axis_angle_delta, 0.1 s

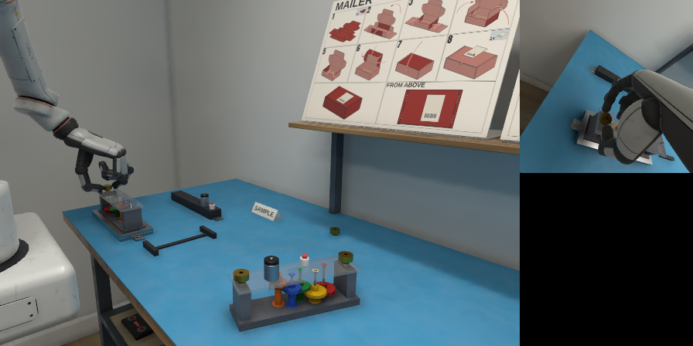R 395 458 73, 4 0 -100, 98 -18 4, 12, tips 17 43 155, 33 88 157, 9 63 98, -14 59 88, -31 58 79. Base. Camera 93 -605 361, 61 76 -23, 78 -62 -1

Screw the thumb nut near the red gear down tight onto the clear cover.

position: 0.0 0.0 0.0; gripper: 0.3; thumb: -0.9 0.7 0.0; index: 0.8 -0.7 0.0; middle: 0.0 0.0 0.0; ring: 0.0 0.0 0.0; little: 0.0 0.0 0.0
base: 0.0 0.0 0.0
